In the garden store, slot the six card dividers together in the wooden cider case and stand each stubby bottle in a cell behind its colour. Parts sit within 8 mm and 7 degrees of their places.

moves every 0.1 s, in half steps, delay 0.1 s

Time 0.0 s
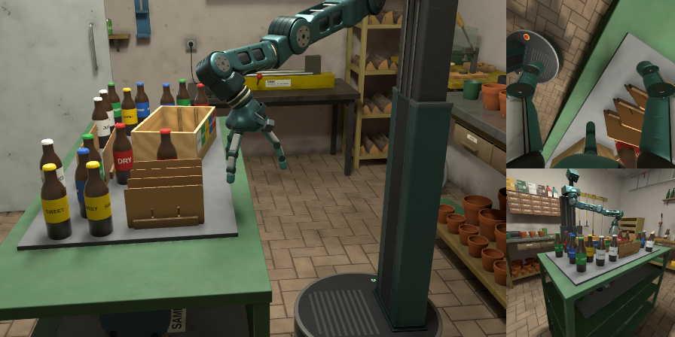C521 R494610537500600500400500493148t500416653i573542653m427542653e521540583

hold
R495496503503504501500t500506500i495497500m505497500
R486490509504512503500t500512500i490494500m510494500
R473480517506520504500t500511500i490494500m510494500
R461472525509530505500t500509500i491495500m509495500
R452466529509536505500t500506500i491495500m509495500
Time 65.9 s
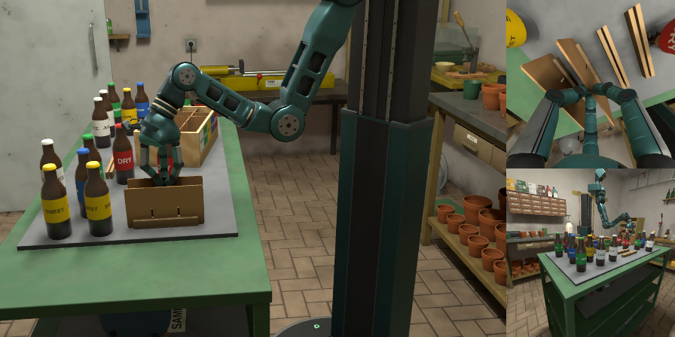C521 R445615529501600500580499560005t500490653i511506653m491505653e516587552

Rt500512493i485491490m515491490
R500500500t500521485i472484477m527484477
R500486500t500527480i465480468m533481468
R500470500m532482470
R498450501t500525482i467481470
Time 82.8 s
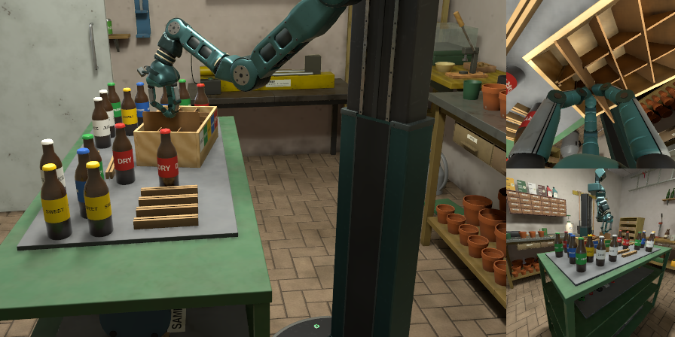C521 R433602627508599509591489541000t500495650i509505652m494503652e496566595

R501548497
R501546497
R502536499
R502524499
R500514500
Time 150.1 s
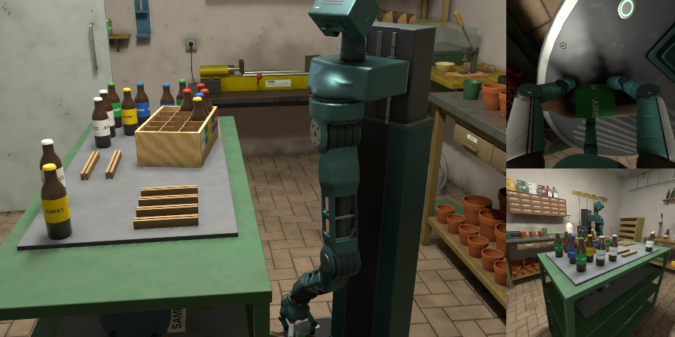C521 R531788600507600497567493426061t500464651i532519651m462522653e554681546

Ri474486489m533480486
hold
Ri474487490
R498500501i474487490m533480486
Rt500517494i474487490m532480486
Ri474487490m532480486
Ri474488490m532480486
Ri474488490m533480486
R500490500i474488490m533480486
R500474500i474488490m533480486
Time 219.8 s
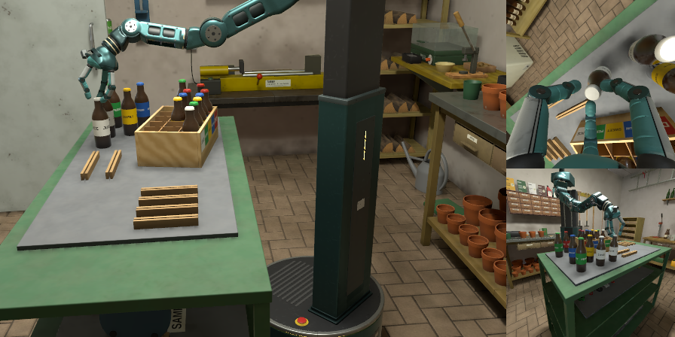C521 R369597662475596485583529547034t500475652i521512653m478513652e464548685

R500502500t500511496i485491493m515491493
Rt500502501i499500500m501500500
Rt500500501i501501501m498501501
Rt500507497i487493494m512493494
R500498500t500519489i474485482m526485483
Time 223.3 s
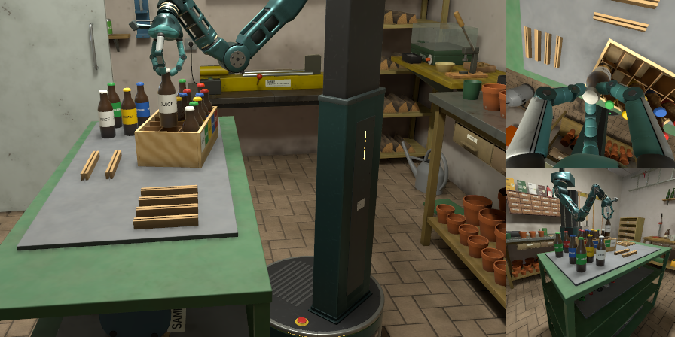C521 R434568620496596471515529594020t500483650i516509651m483510651e481567669

hold
hold
R503506501502500499500
R501516502t500521488i469483477m531482477
R501522502t500519489i471484479m529483479
R501522502t500518490i473484480m528483480
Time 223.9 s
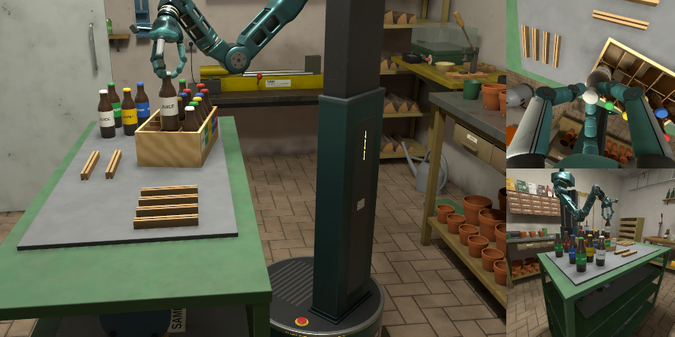C521 R434571620496596472515529595020t500483650i516509651m483510651e482568670

R501534502t500517491i474485482m527484482
R501548502m526484482
R503562501i475486483m526484483
R503570501t500516491m525485483
R503570501t500516492i475486484m525485483
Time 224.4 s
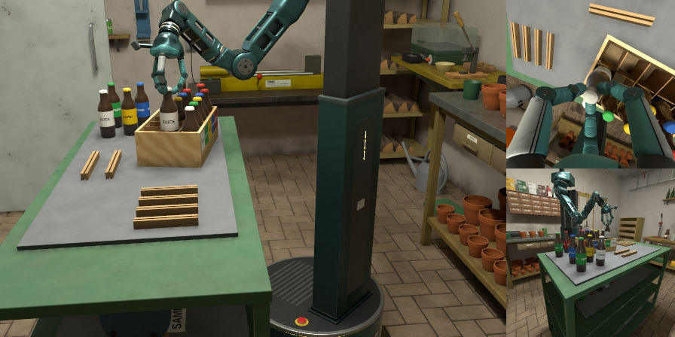C521 R434586620496596472515529595020t500483650i516509651m483510651e489574672

R501562502
R501542502
R501524502t500515492i476486484m524485484
R501508502m524485484
Ri477487485m523485485
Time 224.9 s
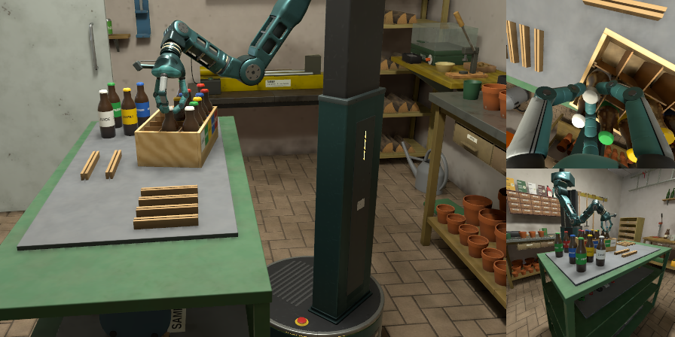C521 R434596620496596472515529595020t500483651i516509651m483510651e493578674

R502500499m523486485
Rm523485485
R500502500t500511495i482490490m518489490
R500502500t500504498i494496497m506496497
R500500500t500499500i501500500m499500500
Rt500499500
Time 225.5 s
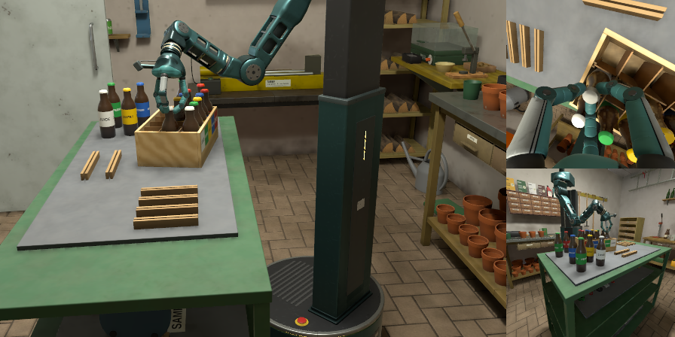C521 R434596620496596472515529595022t500482651i517510652m482510651e493578674

Rt500498500i501501500m499501500
Rt500498500i502501500m499501500
Rt500497500i503502500m497501500
hold
Ri501501500
hold
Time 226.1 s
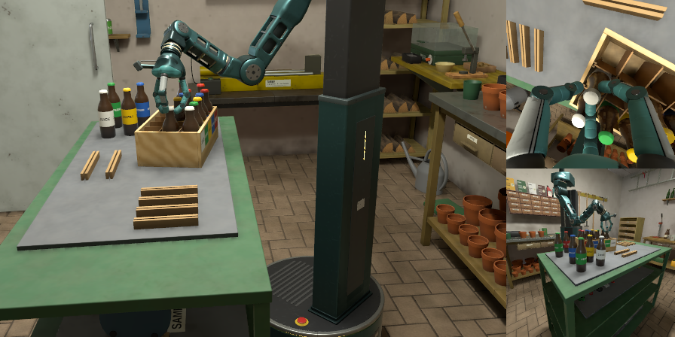C521 R434596620496596472515529595031t500477651i520512652m478512652e493578674

Rt500498500i502501500
R500500500t500497501m499501501
Rt500497501i502501501
Rt500498501
R500500500
R500492500t500499500i501500500
R500478500t500499500
R495458504500502500500
R488438512500506500500
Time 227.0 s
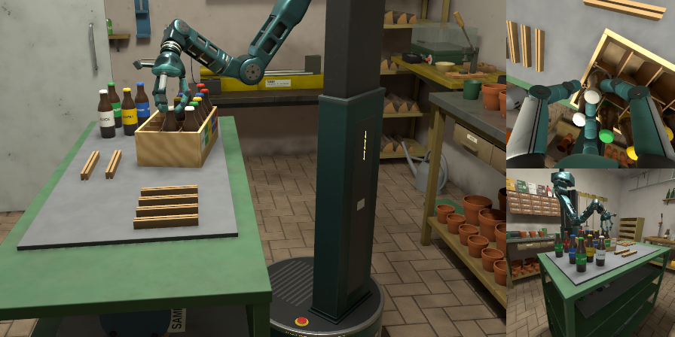C521 R434593620496596472515529595036t500473652i523513653m477513653e491577673

R473436528500514500500
R453452551500526500500
R436474567500534500500
R429492575500538500500
R426504577500538500500
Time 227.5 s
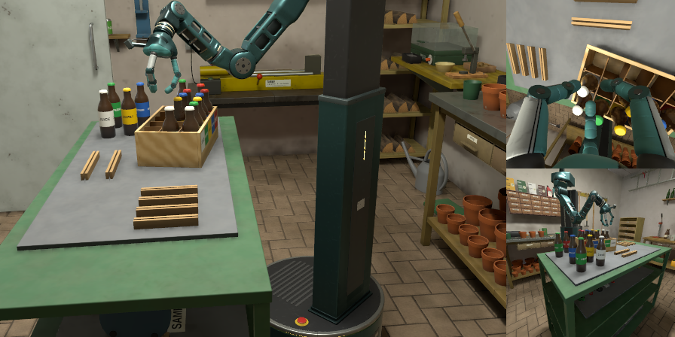C521 R423581631490596473534529589037t500473652i523513652m477513653e484572677

R426510579500538500500
R426512579501538502500
R425512579501538502500
R423512580501538502500
R423510580501536502500
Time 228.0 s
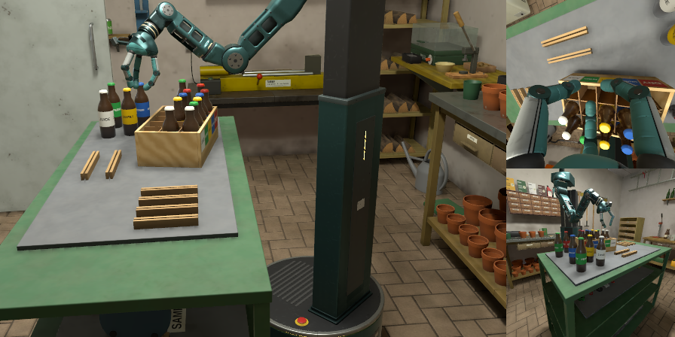C521 R402584652482596478563529572037t500473652i523513653m477513653e479568685

R423510580501536502500
R423512580501536502500
R425512579501534502500
R424512578501534502500
R424510578501532502500
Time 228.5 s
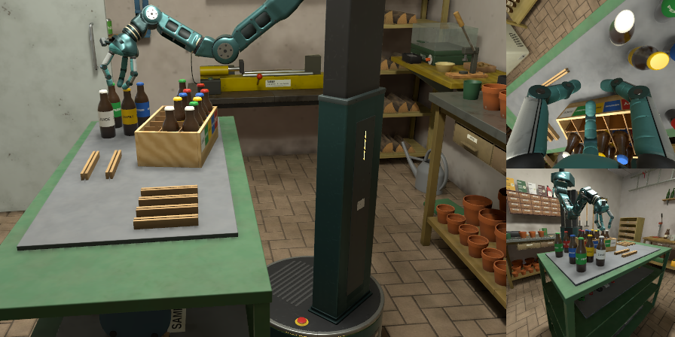C521 R382587674476596485583529548037t500473652i523513653m477513653e471559692

R428510573501530502500
R442508560501524502500
R460504541501516502500
R477502522501510502500
hold
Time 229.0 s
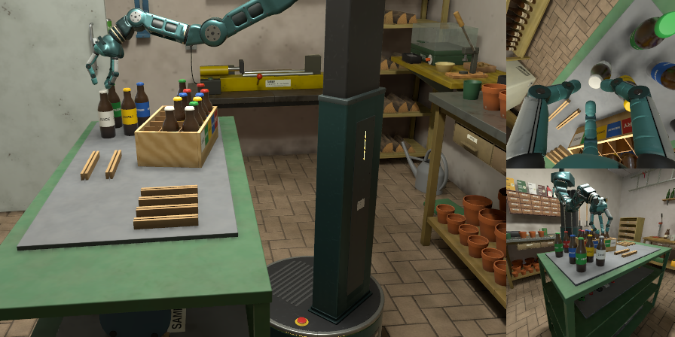C521 R366589690473596491591529530037t500473652i523513653m477513653e463547696

hold
hold
hold
R500516500
R500530500
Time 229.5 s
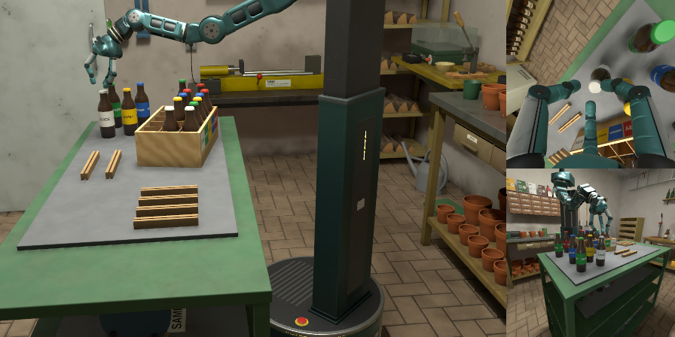C521 R366590690472596491591529529037t500473652i523513653m477513653e464547696

R500538500
R500534500t500502500i498499500m503498500
R500524500t500508500i493496500m507496500
Rt500504500i497499499m502499499
Rt500508497i489494495m511494495
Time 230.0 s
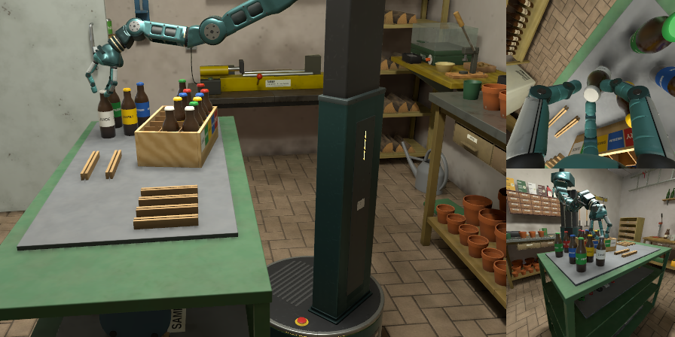C521 R366598690472596491591529529028t500478652i520511653m481511653e464548696

Rt500517492i477487487m523487487
Rt500525486i467481477m533481477
R500498500t500525485i467481475m533481475
R500494500
R500482500t500524486
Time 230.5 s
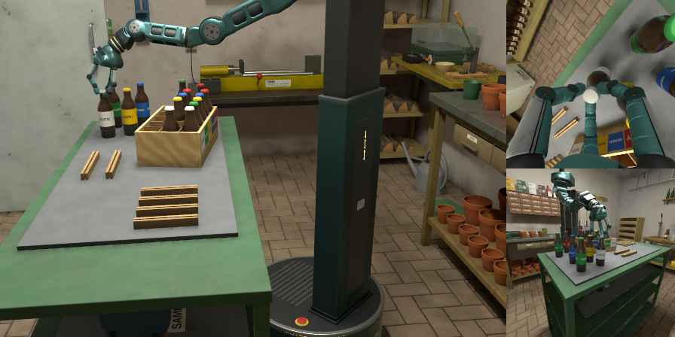C521 R366598690472596491591529529020t500483650i516509651m484509651e464548696

R503466496500498500500
R509446482500492500500
R517430466500486500500
R528428443500478500500
R540440424500472500500
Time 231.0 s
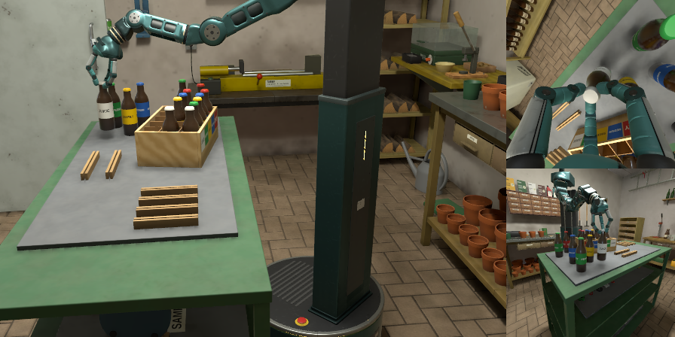C521 R368586685473596489589529535020t500483650i516509651m484509651e464549694

R548454414500468500500
R550460413500464500500
R552466414499462498500
R555468415499462498500
R558470416499464498500
